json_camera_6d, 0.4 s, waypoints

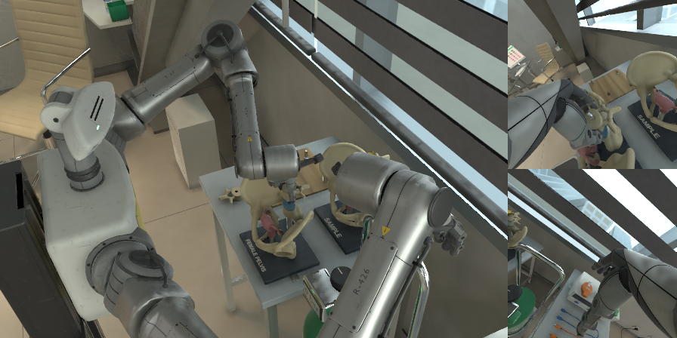R 263 137 832, 6 77 64, 93 -28 25, 104, tips 9 -10 133, 25 112 135, 7 113 135, -11 113 131. L 92 58 1336, 26 70 67, 35 58 -74, 40, tips 14 -23 134, 26 -78 135, 7 -80 135, -11 -47 60. Base. Camera 1117, -7 -77 -64
{"right": {"position": [0.263, 0.137, 0.832], "rotation": [-0.373, -0.575, 0.728, 0.926, -0.285, 0.249], "gripper": 0.104, "thumb": [0.009, -0.010, 0.133], "index": [0.025, 0.112, 0.135], "middle": [0.007, 0.113, 0.135], "ring": [-0.011, 0.113, 0.131]}, "left": {"position": [0.092, 0.058, 1.336], "rotation": [0.898, -0.429, 0.094, 0.352, 0.575, -0.738], "gripper": 0.040, "thumb": [0.014, -0.023, 0.134], "index": [0.026, -0.078, 0.135], "middle": [0.007, -0.080, 0.135], "ring": [-0.011, -0.047, 0.060]}, "base": [0.000, 0.000, 0.000]}

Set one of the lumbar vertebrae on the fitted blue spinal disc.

{"right": {"position": [0.263, 0.137, 0.833], "rotation": [-0.373, -0.575, 0.728, 0.926, -0.285, 0.249], "gripper": 0.104, "thumb": [0.009, -0.010, 0.133], "index": [0.025, 0.112, 0.135], "middle": [0.007, 0.113, 0.135], "ring": [-0.011, 0.113, 0.131]}, "left": {"position": [0.094, 0.078, 1.353], "rotation": [0.898, -0.430, 0.094, 0.352, 0.574, -0.740], "gripper": 0.025, "thumb": [0.014, -0.041, 0.130], "index": [0.025, -0.069, 0.133], "middle": [0.007, -0.071, 0.132], "ring": [-0.011, -0.047, 0.060]}, "base": [0.000, 0.000, 0.000]}
